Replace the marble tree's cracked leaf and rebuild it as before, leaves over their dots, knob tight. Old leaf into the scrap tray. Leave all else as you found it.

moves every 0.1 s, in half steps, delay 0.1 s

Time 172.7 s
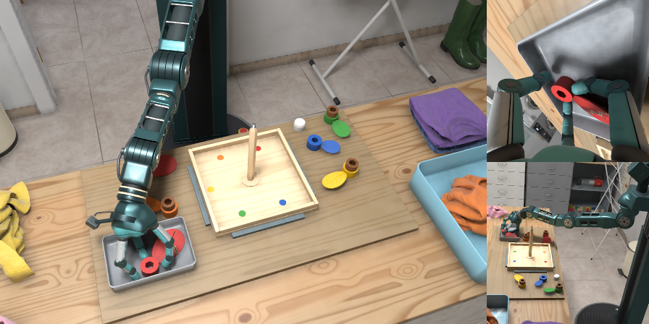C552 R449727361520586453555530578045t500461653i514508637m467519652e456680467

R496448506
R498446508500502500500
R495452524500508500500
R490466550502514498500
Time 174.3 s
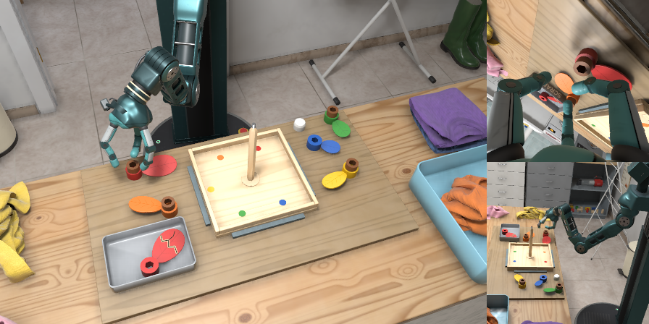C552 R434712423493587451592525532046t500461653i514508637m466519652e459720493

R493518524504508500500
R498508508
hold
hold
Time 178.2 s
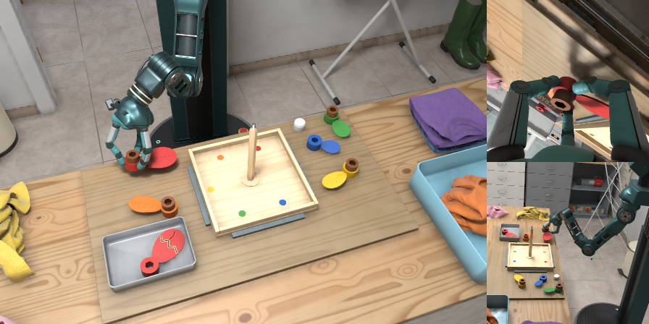C552 R432718428491588453593524527031t500475652i515509638m474515654e460720504

R500456500e500458500
R500458500e500458500
R500458500e500458500
R500458500e500458500
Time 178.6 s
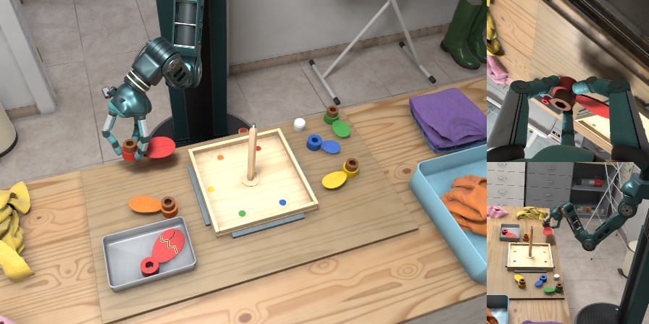C552 R432708428491588453593524527031t500475652i515509638m474515654e460710504

R500460500e500460502
R500458500e500458500
R500456500e500458500
R500458500e500458500
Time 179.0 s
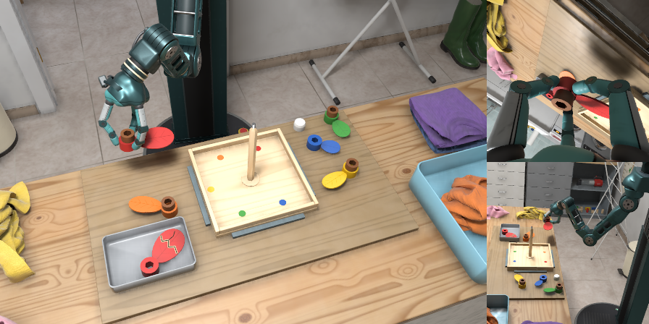C552 R432699428491588453593524527031t500475652i515509638m474515654e460701504

R500460500e500460500
R500460500e502460502
R500456500e500458500
R500456500e500458500
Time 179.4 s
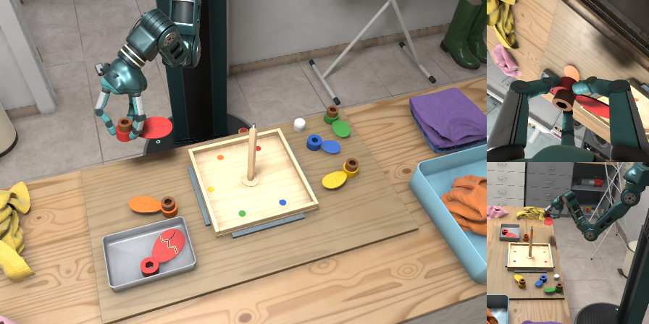C552 R432690428491588453593524527031t500475652i515509638m474515654e460692504

R500458500e502460500
R500460500e502460500
R500460500e502460502
R500460500e502458502
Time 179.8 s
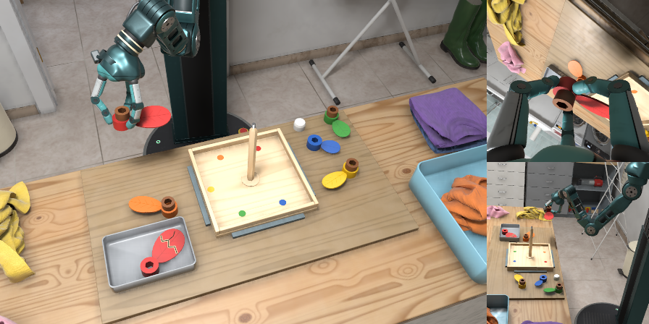C552 R432681428491588453593524527031t500475652i515509638m474515654e460683504

R500458500e502458502
R500460500e502460502
R500468500e502464506
R502478500e502472508
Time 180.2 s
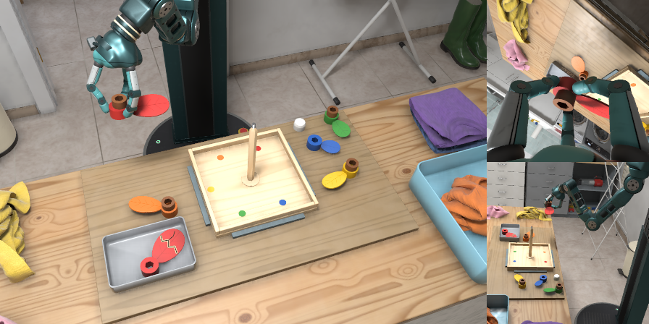C552 R432672428491588453593524527031t500475652i515509638m474515654e460674504

R502488502e502484504
R500496502500502500500
hold
hold
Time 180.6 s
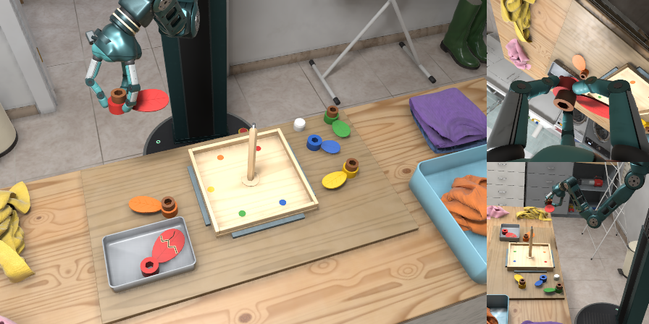C552 R432669428491588453593524527031t500475652i515509638m474515654e461670505

hold
hold
R514486498500494500500
R532474497500486500500
